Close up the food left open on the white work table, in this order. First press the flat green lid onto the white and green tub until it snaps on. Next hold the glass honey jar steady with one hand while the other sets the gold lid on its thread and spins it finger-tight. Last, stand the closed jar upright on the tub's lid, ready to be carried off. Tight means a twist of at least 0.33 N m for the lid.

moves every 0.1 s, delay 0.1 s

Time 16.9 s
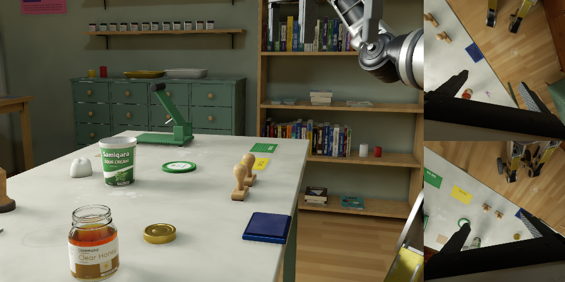C512 R546495492500600500549500413110e587459548 L546497405500600500549500413110e606455366

hold
R499500500500501500500
R496500501498504500500
R491500504496508501500
R485500507494514501500
R479501510492520501500
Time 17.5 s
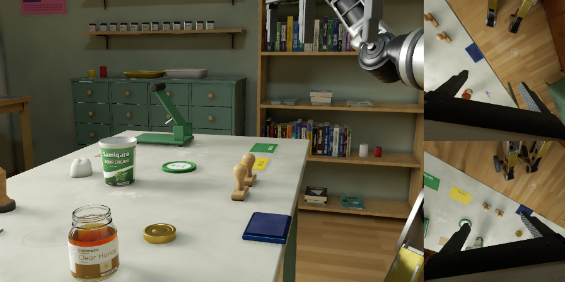C512 R543495493499600496541496409110e587460549 L546497405500600500549500413110e606455366

R474503513490525500500e497517511
R469505518488530499500e495521513
R465509522487534498500e495523513
R462514525487537497500e494524512
R459519528487540494500e492526511
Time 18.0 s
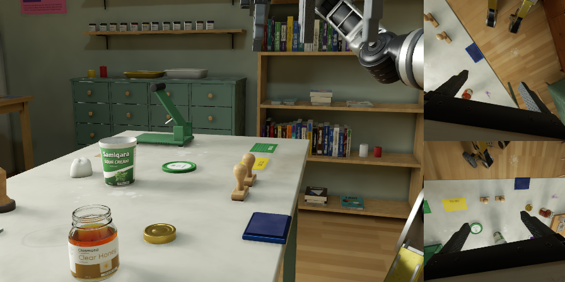C512 R527498502493597476486475404110e585469555 L546497406500600500549500413110e606455366

R458526531487541492500e490527509
R458533532488542490500e489528508
R460539531490542489500e487528506
R463545530492541488500e486527504
R466548528493540487500e486526502
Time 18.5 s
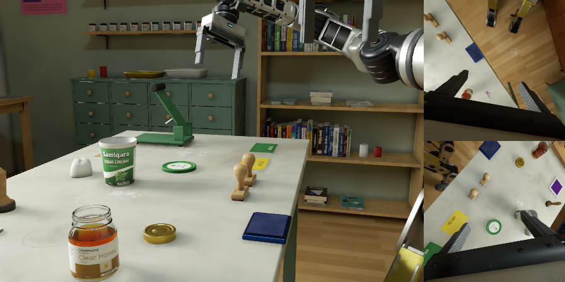C512 R504516519486591462419467452110e579484560 L546497405500600500549500413110e606455366

R469550525495538486500e483524499
R473550522497535487500e482521497
R477548520499532488500e483518496
R482544517501529489500e485517496
R485539514502525491500e487513495
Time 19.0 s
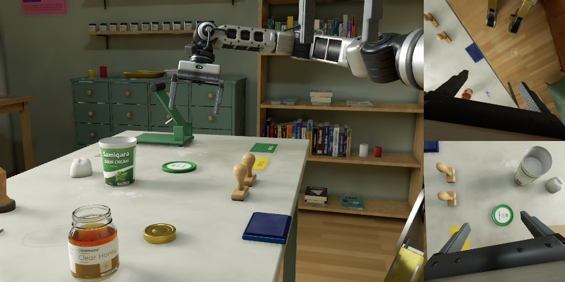C512 R489543532485593466402490517110e570497559 L546497406500600500549500413110e606455366

R488533512503521493500e488510496
R491527510503517494500
R492519508502513496500
R496514506502509497500
R498507503
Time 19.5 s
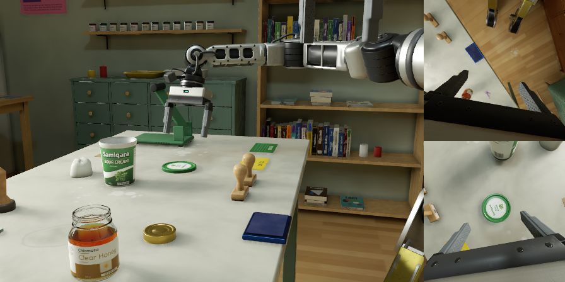C512 R483558537486596475413500549110e563503556 L546497405500600500549500413110e606455366

R499502501501501500500
hold
hold
R499506497
R497514495
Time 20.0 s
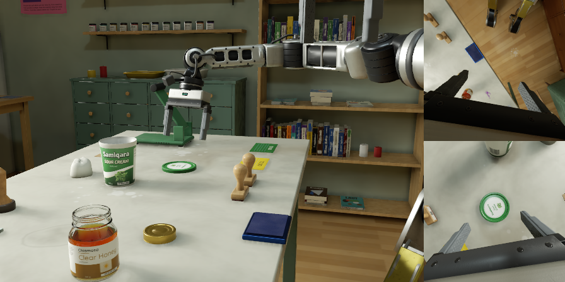C512 R483560538486596477414500551110e562503556 L546497405500600500549500413110e606455366

R494525491
R493533489
R493533490
R494528492
R497519495
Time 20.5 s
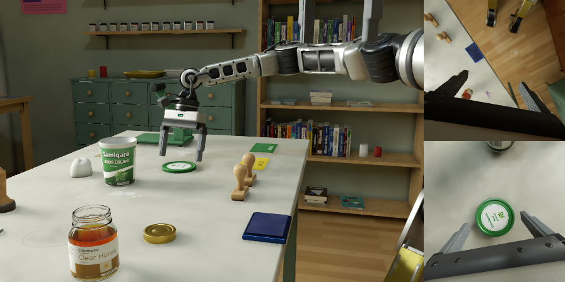C512 R479575533486596476414500551110e558507553 L546497406500600500549500413110e606455366

R498510497
hold
hold
R500500500500500500460
R500500500500500500460
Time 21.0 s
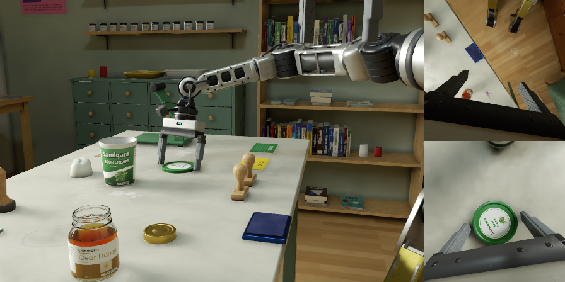C512 R479579531486596476414500551110e556508552 L546497405500600500549500413110e606455366

R500500500500500500460
R500500500500500500490
R500500500500500500490
R500500500500500500490
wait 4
R500494500
R500485500
R499472499500502500500
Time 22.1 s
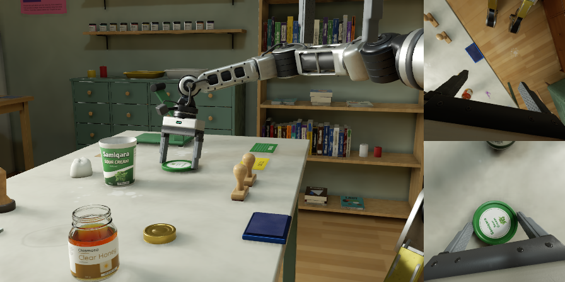C512 R479577531486596477414500551096e556508552 L546497405500600500549500413110e606455366

R497460497500504500500
R493451494500511500500
R487447489500521500500
R480451483500531500500
R475459479500537500500e478500484
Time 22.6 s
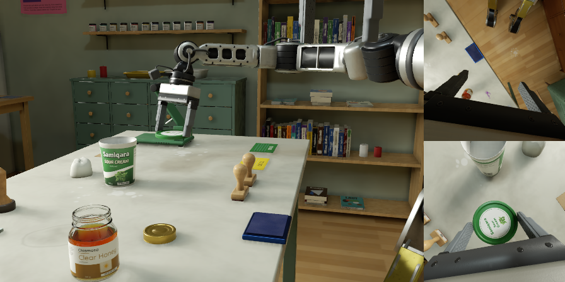C512 R474552528480596481429500571096e557506552 L547497406500600500549500413110e606455366

R475472480500538500500e476499481
R479484483500534500500e479500482
R485494488500524500500e485501486
R491498492500515500500
R496500497500507501500
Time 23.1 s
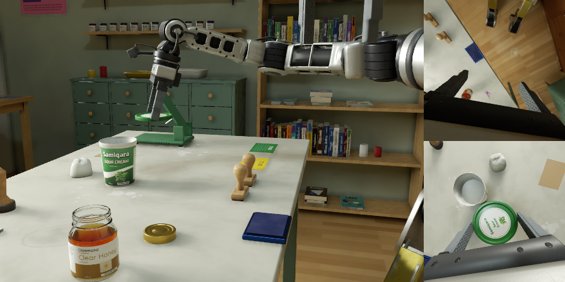C512 R463541519473596495480500598096e546506543 L546497405500600500549500413110e606455366

R499500499
R500500500500500500500
hold
R499500499
R495502495500500501500
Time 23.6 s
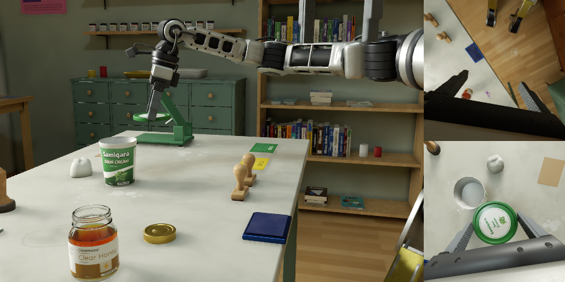C512 R463541518473596496484500599096e545506542 L546497405500600500549500413110e606455366

R488504489499500503500
R479507479499500505500
R471508471499500507500
R470509470499500507500
R473509474499500506500
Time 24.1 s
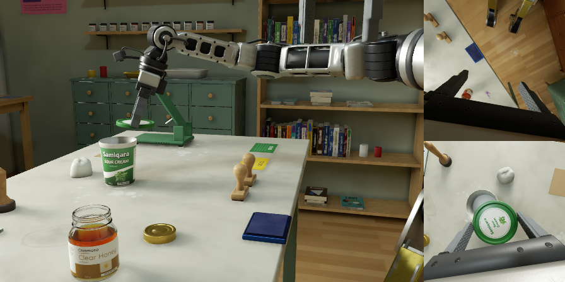C512 R452544507465594494484500599096e539507535 L546497405500600500549500413110e606455366

R481510483500500505500
R489511491500500503500
R495509497
R499506499
R501504500
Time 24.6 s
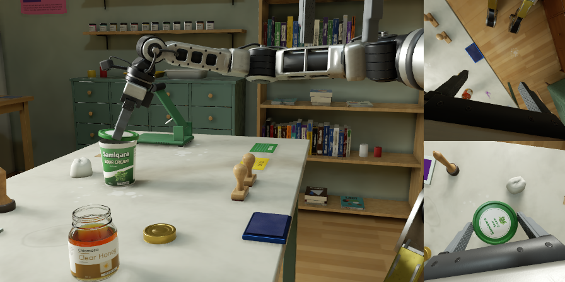C512 R445549501460591494484500599096e535510527 L546497405500600500549500413110e606455366

R500503500
R499501500
R498500500
R497500500
R497501499
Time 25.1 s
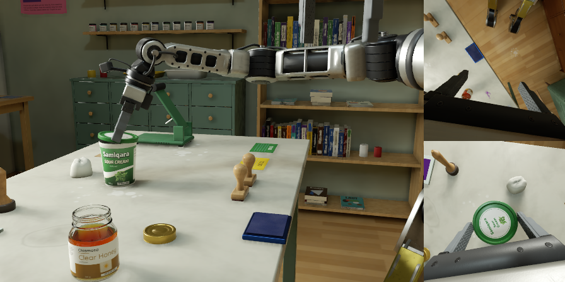C512 R444550501460591494484500599096e534510527 L546497405500600500549500413110e606455366

R498502499501500497500
R499502500501500494500
R500503500501500493500
R500503500501500494500
R500504500501500494500
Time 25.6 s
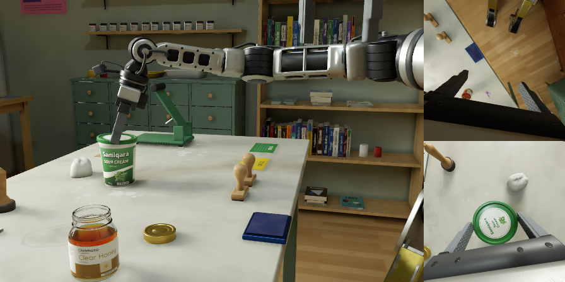C512 R444552501468595495484500599096e531509521 L546497405500600500549500413110e606455366

R500503500501500494500
R501504500
R501506500
R501509501
R500512501
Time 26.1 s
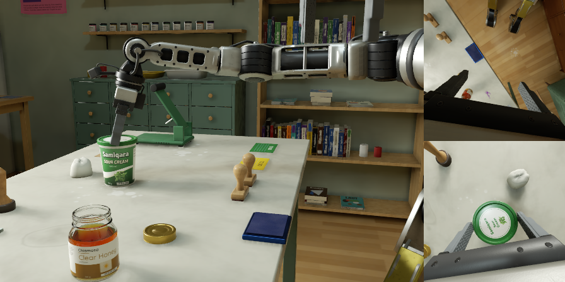C512 R444553500473596495484500599096e529508515 L547497405500600500549500413110e606455366

R500513501
R500514500
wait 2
R500510500
R500507500
R500504500
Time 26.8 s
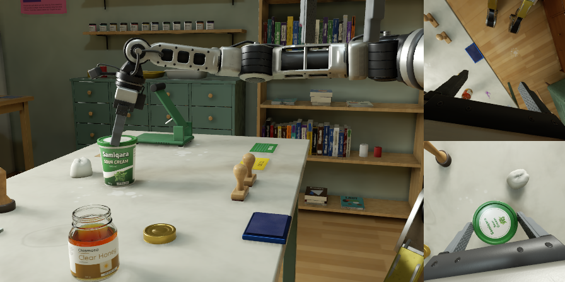C512 R444553501473596496484500599096e529508515 L547497405500600500549500413110e606455366

R500501500
hold
hold
R500501500500500499514
hold
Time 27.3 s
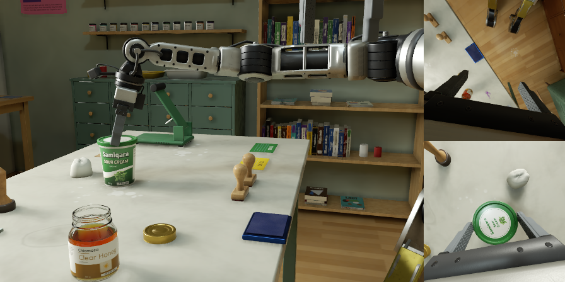C512 R444553501474596496484500599096e529508515 L547497405500600500549500413110e606455366

hold
hold
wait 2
R500494500 L500505499501496498500
R501488498500500501500 L499511499503491495500
R502483490500498502500 L498519497506484492500
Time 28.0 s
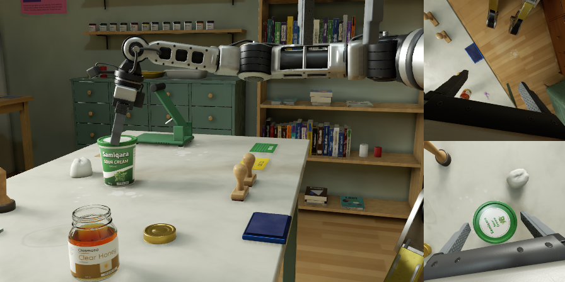C512 R444551500475597496484500599110e529507514 L546499405502600501553500415110e605456366

R504482479500497502500 L497527497509476489500
R507488465499495503500 L495534496513470487500
R510496453499493505500 L493539496516467487500e495525477
R511500445499491506500 L492540497518466490500e501526471
R513500440498491506478 L491538497520465492500e507528466
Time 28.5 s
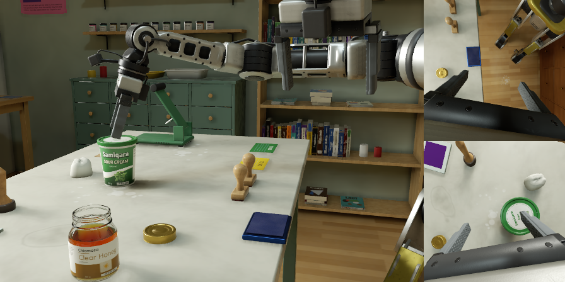C512 R448545482468594492475500597110e530507516 L544516404516594530588500453110e601466359

R513499438497491506500 L489537497521465494500e513529463
R513499438497490505500 L488538496521465497500e518530462
R513500439497490505500 L487537496521466501500e524531463
R513500439497491506500 L486537494521466504500e527532466
R513499439497491506500 L484536493521465507500e528535469
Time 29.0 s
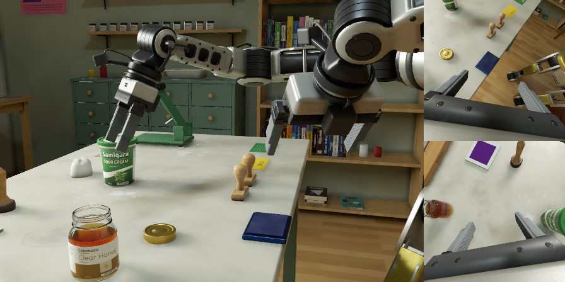C512 R455545448460590481458500591088e528510510 L537537402487573567598500519110e608483339

R513499439497490506500 L484536492520465509500e527537474
R513499439497490506500 L484535490518465512500e524541480
R513499440496491505500 L484535489516466514500
R512499445496492505500 L486531489514469515500
R510500454497493504500 L488527489510473514500
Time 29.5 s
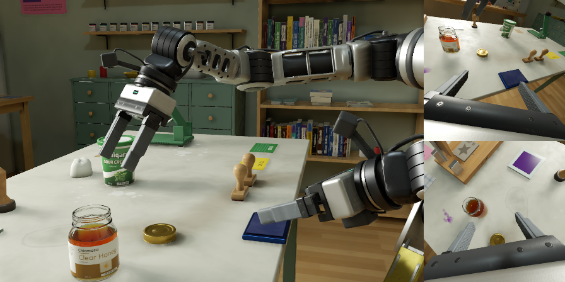C512 R463544414456584468442500582088e525512493 L529557396431540560566499576110e622505327

R507500468498495503500 L492518491506480510500
R504499481498497502500 L496510495503488507500
R502499492 L498505498501495504500
hold
R500500500
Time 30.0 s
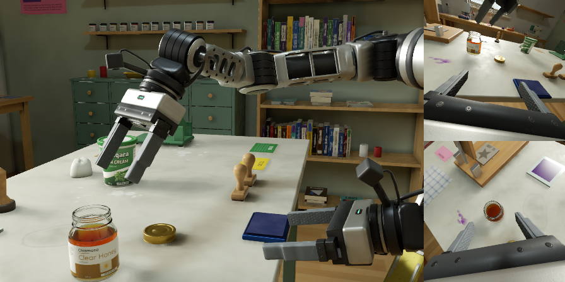C512 R466544402455581463437500578088e526512484 L526565393413524542543500590110e626525328

hold
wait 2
R497505497
R494511494
R489519489
R485524485
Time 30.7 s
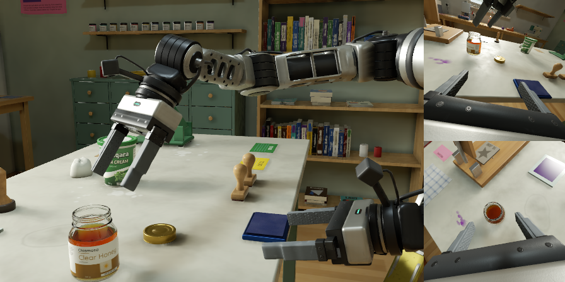C512 R464547400455581463437500578088e526513482 L525565393413524542544500590110e626525328

R486524485
R488520488
R492513492
R496507496
R498503499
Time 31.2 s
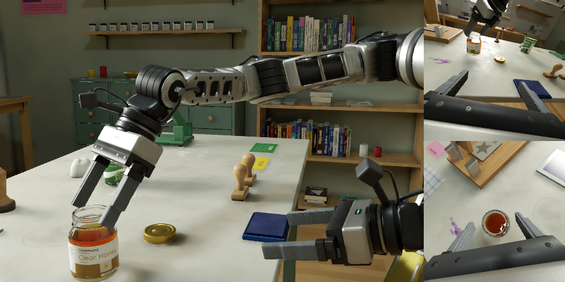C512 R458558393455581463437500578088e529516469 L525565393413524542544500590110e626525328

hold
hold
R500500500500500500460
R500500500500500500460
R500500500500500500460
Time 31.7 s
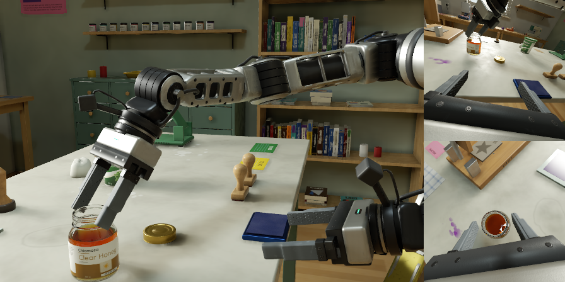C512 R457558393455581463437500578058e530516468 L525565393413524542544500590110e626525328

R500500500500500500490
R500500500500500500490
R500500500500500500490
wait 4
R501494500500499500500
R504486500500497500500
R513473500500491500490
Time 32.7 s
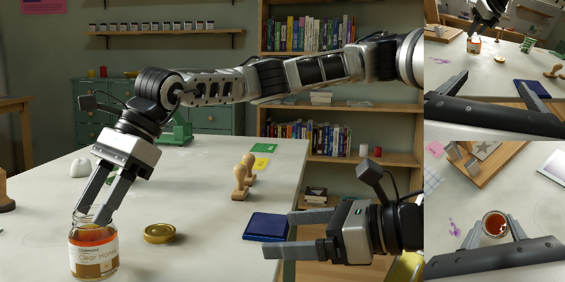C512 R457558393455581463436500577051e529516469 L525565393413524542544500590110e626525328

R525463501499483500490
R540463503499474500490
R553472504500466500500
R560485505500460501500
R563498506499458500500
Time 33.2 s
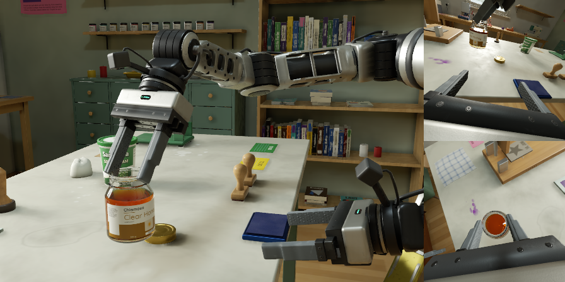C512 R474543395473581449412500547052e526513483 L525565393413524542544500590110e626525328

R562511507499459500500 L500500500
R558521507500462500500
R547526506500470500500
R533526504500478500500
R519521503500487499500
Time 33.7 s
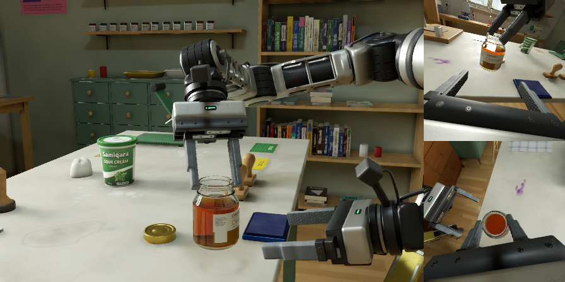C512 R505550398512581443402500479052e527521494 L525565393413524542544500590110e626525328

R508514501
R502509501499499500500
R501505500
R500501500500500500500
R500501500
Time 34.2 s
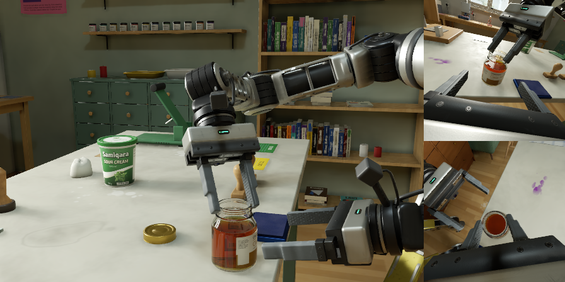C512 R511558399519581444406500467052e528525495 L525565393413524542544500590110e626525328

hold
hold
R500499500
hold
hold
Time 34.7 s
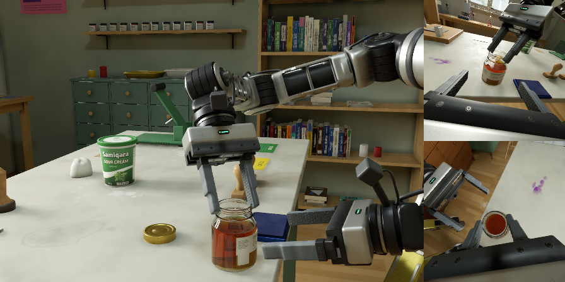C512 R511558399519581445406500467052e528525495 L525565393413524542544500590110e626525328

hold
hold
hold
hold
hold
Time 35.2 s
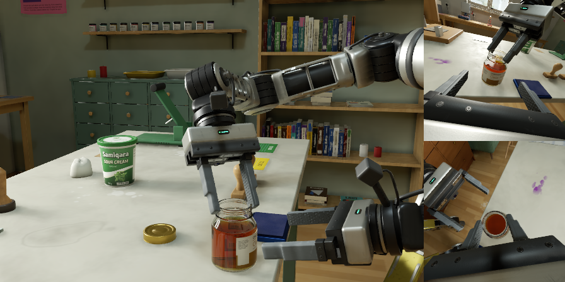C512 R511558399519581445406500467052e528525495 L525565393413524542544500590110e626525328

R500500500500500500536
hold
hold
hold
hold
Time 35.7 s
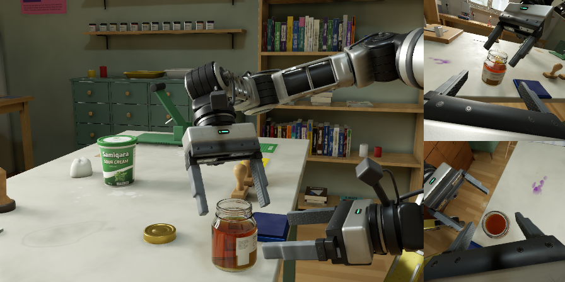C512 R511558399519581445406500467088e528525495 L525565393413524542544500590110e626525328

hold
R500495500 L494502503
R500490501 L486504507
R497485503501500501500 L476506513
R493484506504500501500 L468509516
R483495514509500503500 L467509516
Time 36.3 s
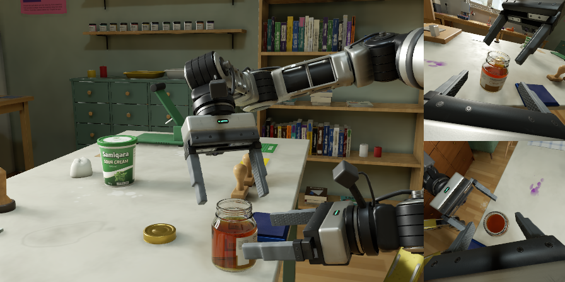C512 R510553400518582446406500467088e528523495 L517567397413524543544500590110e620527332

R473509522515500505500 L472508514
R461517532522500507500 L481506510
R454519539526500509500 L489503505
R456512538525500509500 L495501501
R461505533522500508500 L499500501500500500460
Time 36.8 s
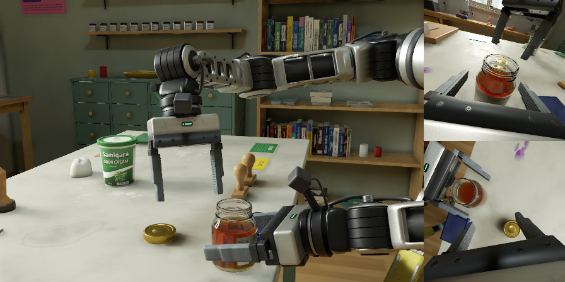C512 R490559416508597479406500467088e526515488 L506570402413524542544500590110e610532341

R472501524516500506500 L500500500500500500460
R483500514510500504500 L500500500500500500460
R492500507 L500500500500500500460
L500500500500500500490
R499501501 L500500500500500500490
